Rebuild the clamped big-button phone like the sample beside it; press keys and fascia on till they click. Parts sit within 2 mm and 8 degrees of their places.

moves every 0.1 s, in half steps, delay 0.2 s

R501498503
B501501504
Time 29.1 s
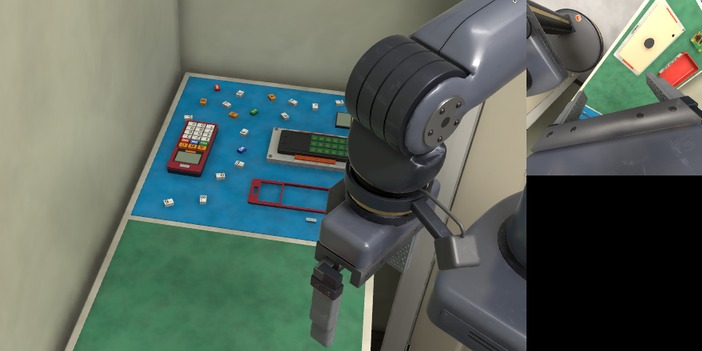C542 R530631353501600500432501426110e594545401

R502500501 B502503514
B505505527
B507507540
B509510552
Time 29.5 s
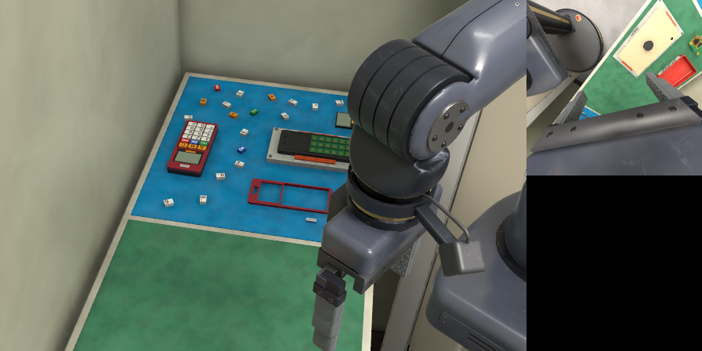C542 R531631350501600500434501425110e593545400

B510512561
B511513568
B512514573
B512514575
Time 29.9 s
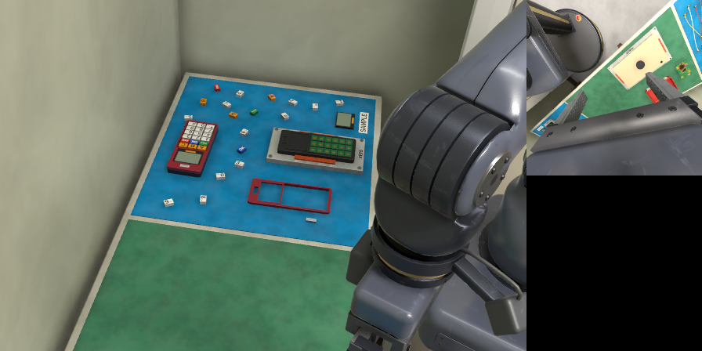C542 R535631335501600500448501415110e589545395

B512514574
B511514571
B510513565
B509510555
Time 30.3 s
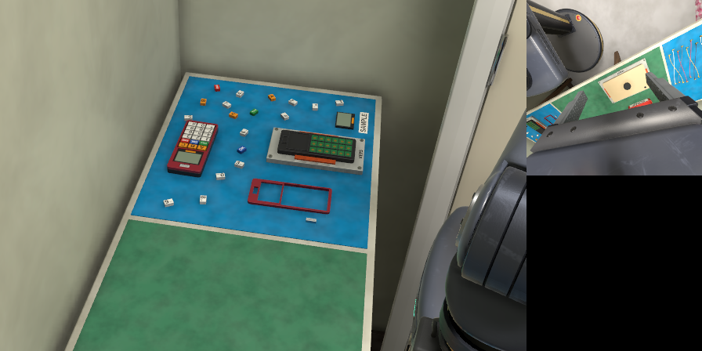C542 R544631316500600501468501405110e584545387

B508508545
B506506533
B503503518
hold
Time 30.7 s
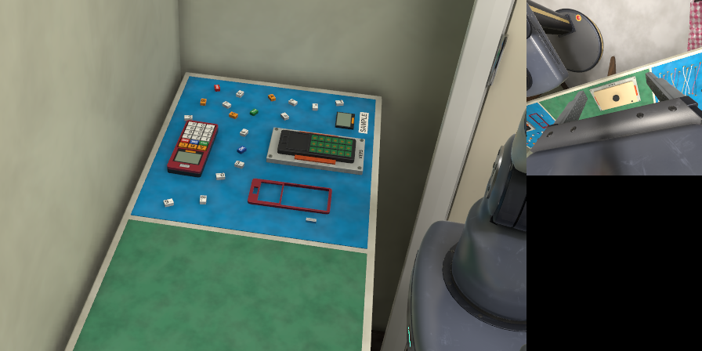C542 R553631305500600501482501402110e581545380

hold
hold
hold
R477500524500502500460
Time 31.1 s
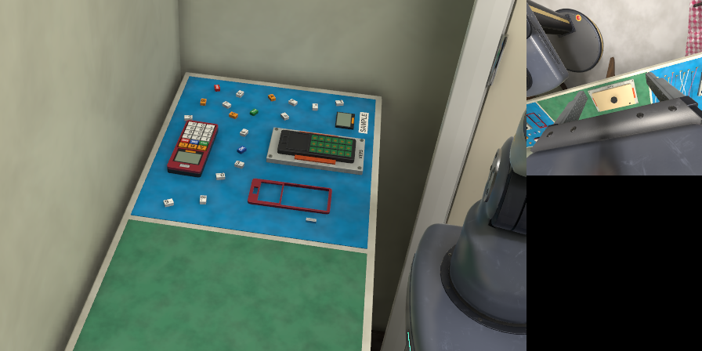C542 R555631303500600501485501401110e581545378

R450504549499506502460
R430506572497510501460
R419510589500512500461
R418514600500512500500
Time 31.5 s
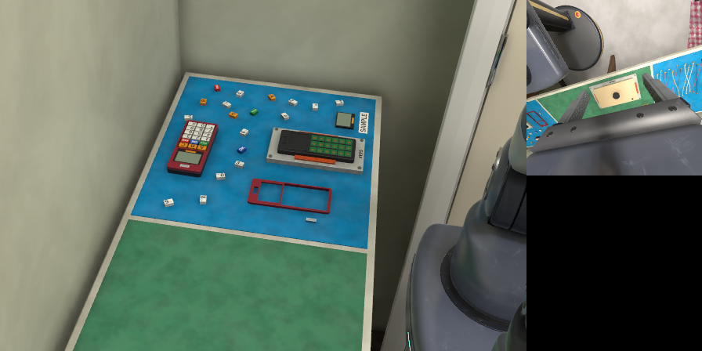C542 R548632309500600500482500402095e581544381

R424516605500512500500
R432516611502512501500
R438518612501510503500
R445520618501512503500
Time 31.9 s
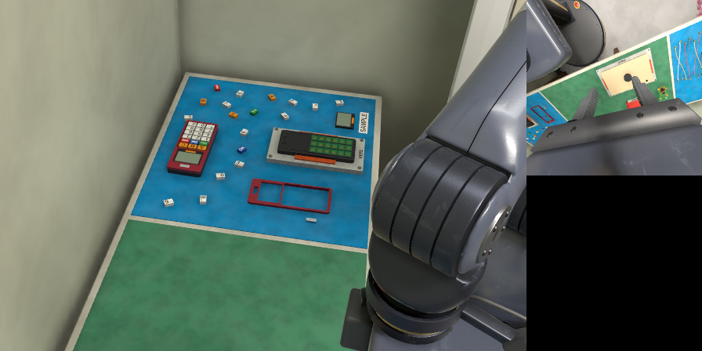C542 R531635331501600499473500404061e580543389

R452522621502512501500
R461522621502512501500
R467522622502512501500
R474524626502512501500
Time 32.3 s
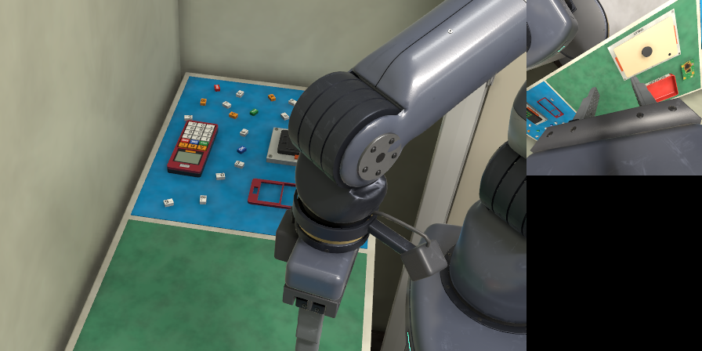C542 R519640355501600499465500406060e583542395

R481526630502512501500
R489528627502510501500
R497528629502510501500
R505530626502512501500
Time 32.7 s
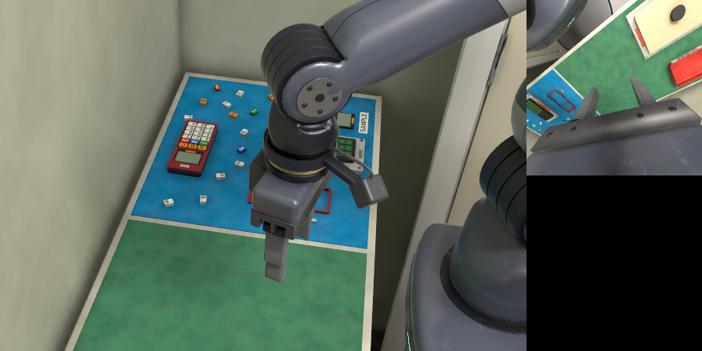C542 R515644379500600499458499409060e584542398

R513530625503512499500
R519532626503512499500
R527534624504512502500
R536536619504510502500
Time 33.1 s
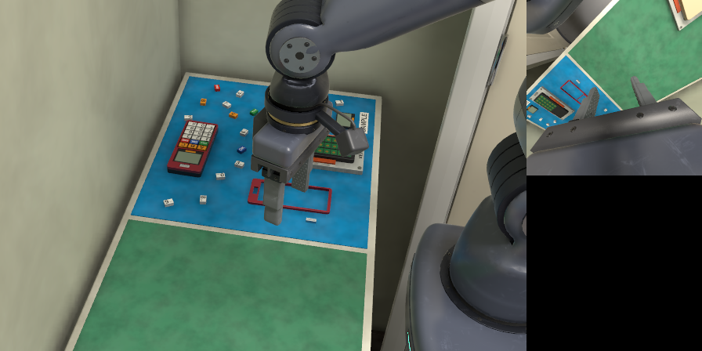C542 R516652409500600499449499414060e583542399

R541536617503506499500
R539532596
R534526574503502499500
R521514542
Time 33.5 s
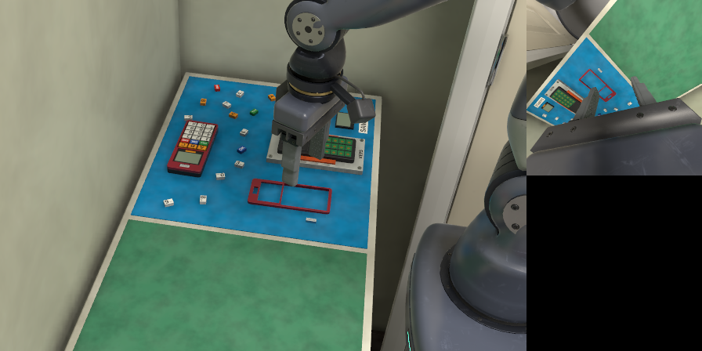C542 R523659434500600499444499417060e578543404

hold
R500500500
hold
R502504501500504500468
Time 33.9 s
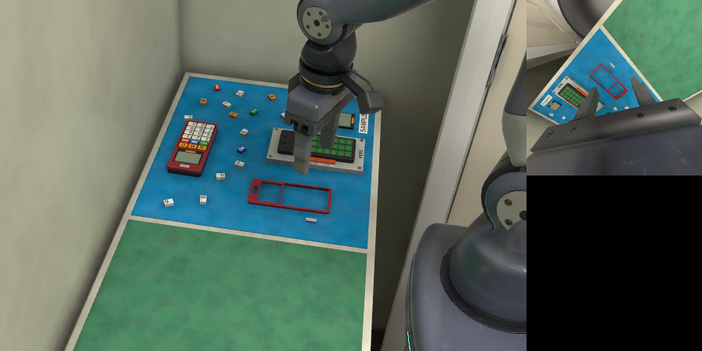C542 R527662441500600500443500418060e576543407

R502520501500526500500
R504540500500552500500
R504560500500578500500
R504574500500596500500
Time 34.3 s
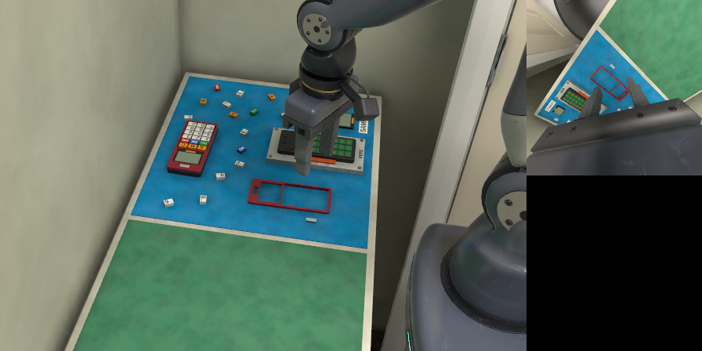C542 R527664441500600500437500423048e575544408

R504580500500604500500
R504576500499600502500
R504566500501576503500
R503550499502546501500
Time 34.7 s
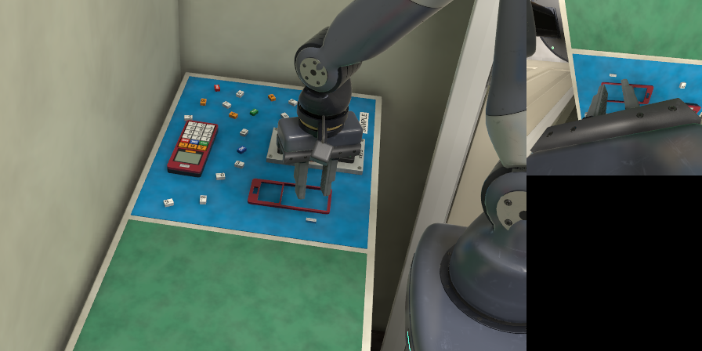C542 R528681441501600500401501487028e563547416

R503526499500520500500
R503508499500506500500
hold
hold
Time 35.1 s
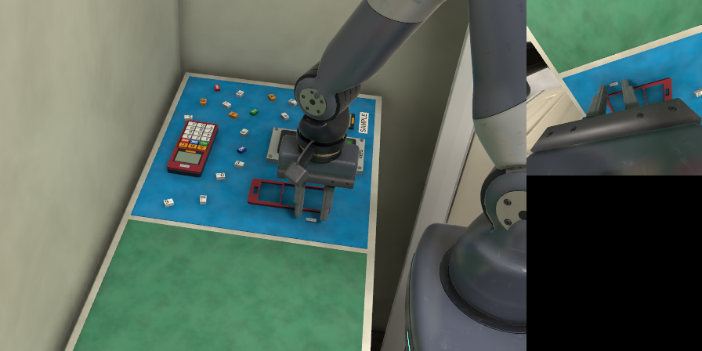C542 R528690441500600500402500518028e554552423

R502510501
R502520501500500500494
R502518501
R500508500500500500486
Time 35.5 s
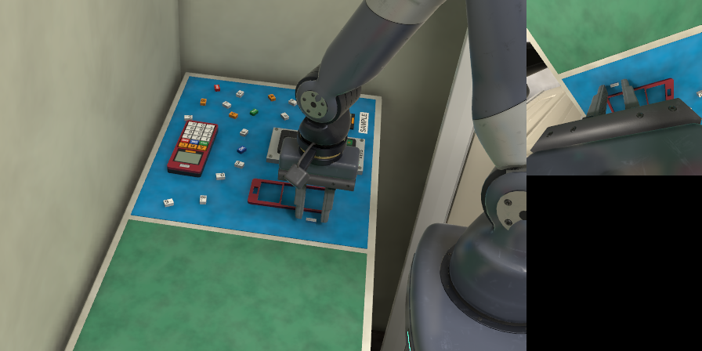C542 R529691440500600500402500518028e553553423

hold
R500498500
R503490499
R501480503499504502497
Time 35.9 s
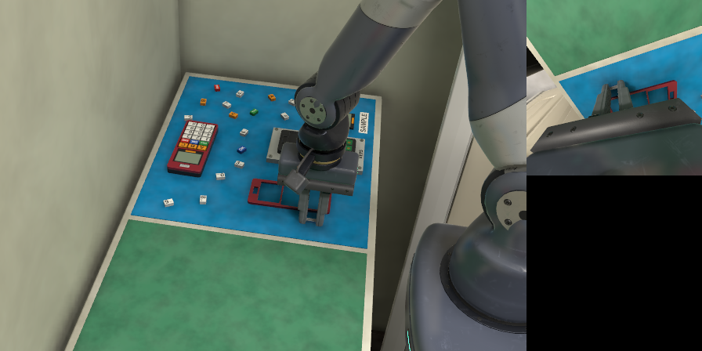C542 R529693441500600500402500518015e551554425

R496474525499524502500
R490472551500550500500
R485474573500572500500
R483478590500590500500
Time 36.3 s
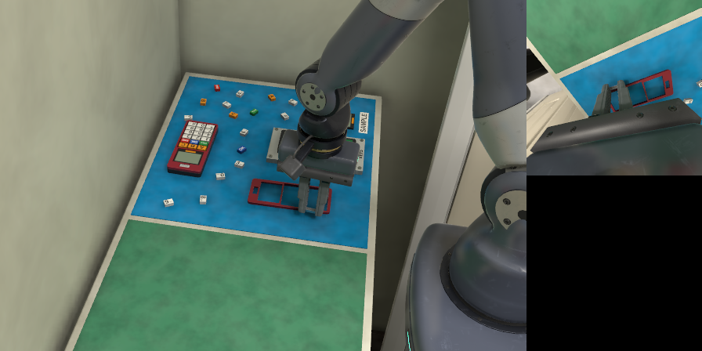C542 R528689444500600500405500530015e554553424

R481482598500596500500
R481486600500598500500
R480492597500598500500
R481498594500596500500
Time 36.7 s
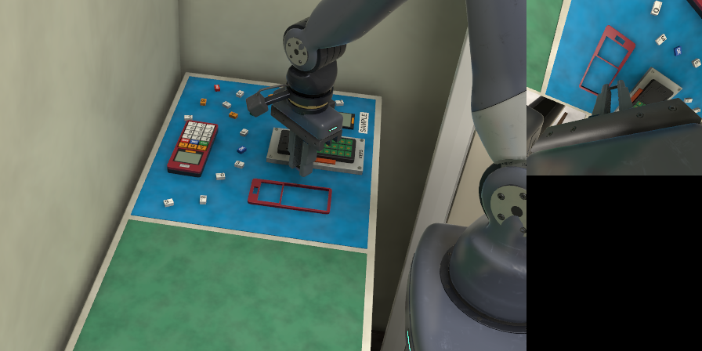C542 R524685464500600500444500583015e556554430

R484504579500580500500
R489506562502562501500
R493504535502536501500
R499502511
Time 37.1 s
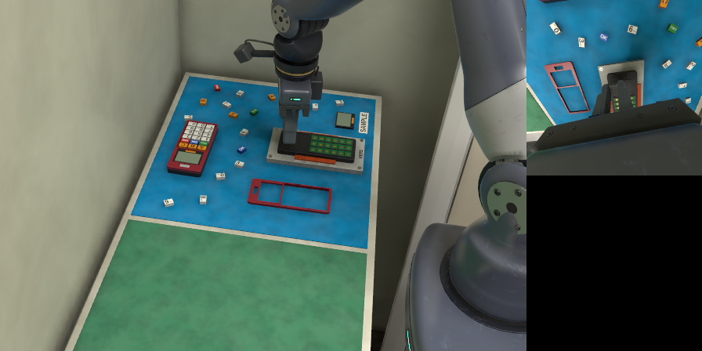C542 R520685482500600499505501600015e554560440

hold
hold
hold
hold
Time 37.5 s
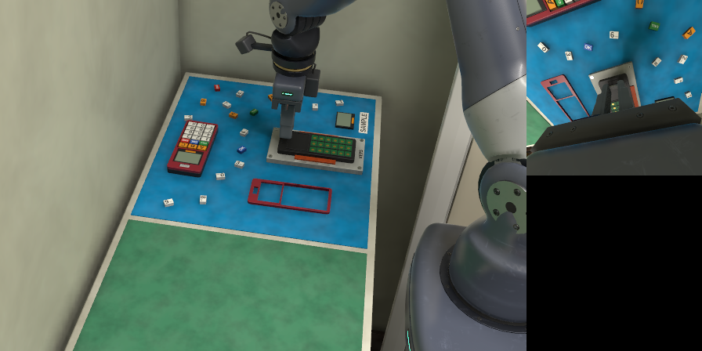C542 R519685485500600500516500599015e553562443

R501498498
R502498496
hold
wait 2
R498510499
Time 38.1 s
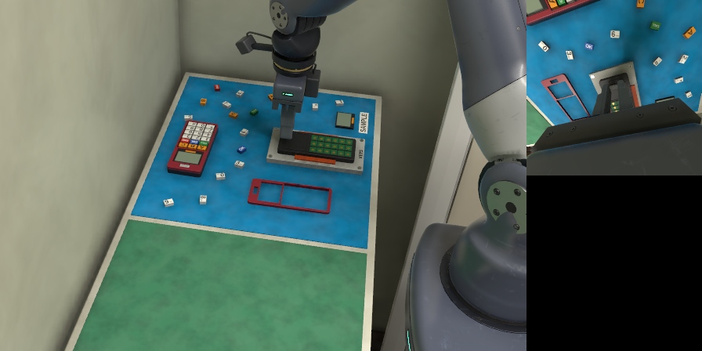C542 R519685485500600500515500599015e553561443

R496520498
R496518498
R500510500
hold
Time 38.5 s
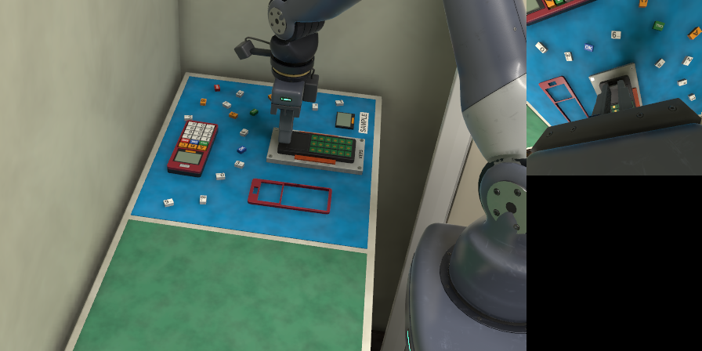C542 R519688485500600500515500599015e552562444

hold
R501502503
R503504504501500498500
hold
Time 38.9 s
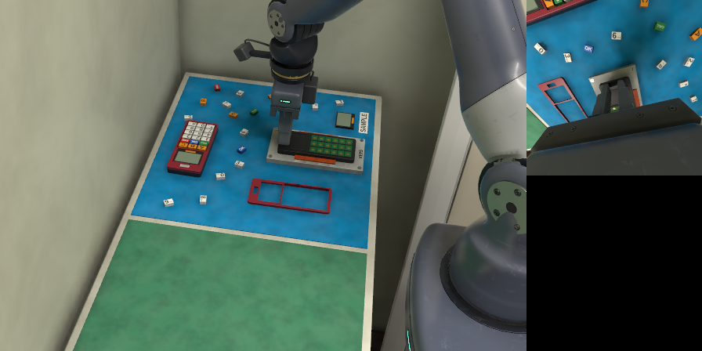C542 R519688485500600500515500599015e552563444

R500500500
hold
hold
R500500500500500500507
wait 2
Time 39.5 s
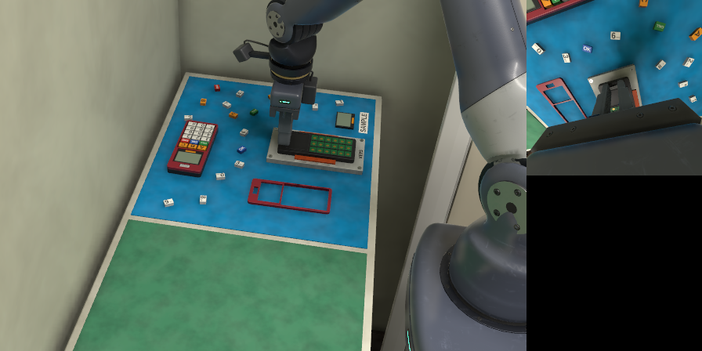C542 R519689485500600500515500599015e551563444

hold
R501492498
R501480498
R512472508500500500534
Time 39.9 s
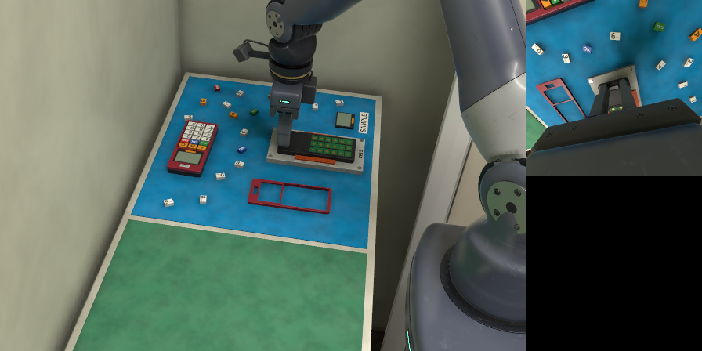C542 R519689485501600500515500599022e551563445

R533474523
R554482539
R571492550
R581504557
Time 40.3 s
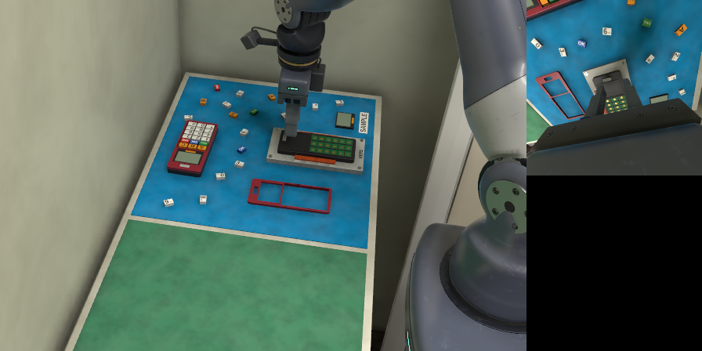C542 R523684489500600500515500599038e554561443

R585514559
R576524554
R563530543
R542526528
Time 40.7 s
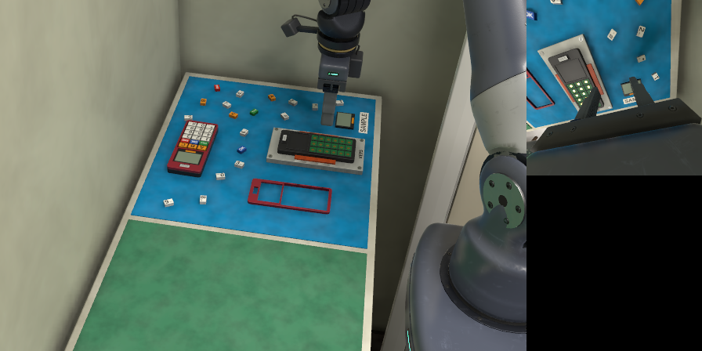C542 R540685501500600499515501599056e563562450

R519512512
R504502502
hold
hold
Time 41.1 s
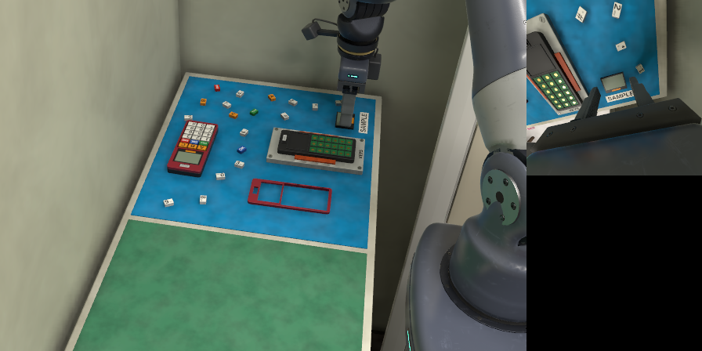C542 R547690506500600499515501599056e566566456

R501512498
R501522498502500501494
R498518499
R498508499
hold
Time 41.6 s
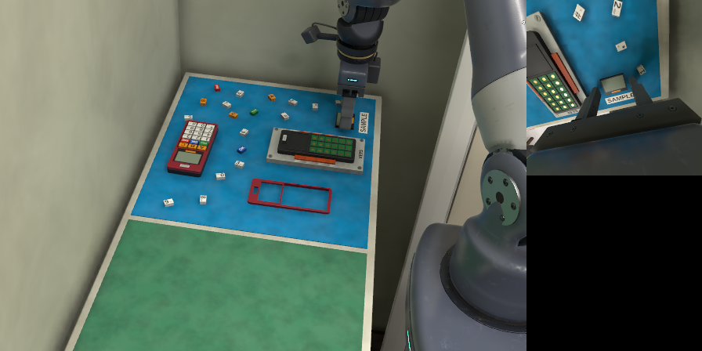C542 R547691506500600500515500599055e566567457

R501500498
R501500498500500500491
hold
R501496498
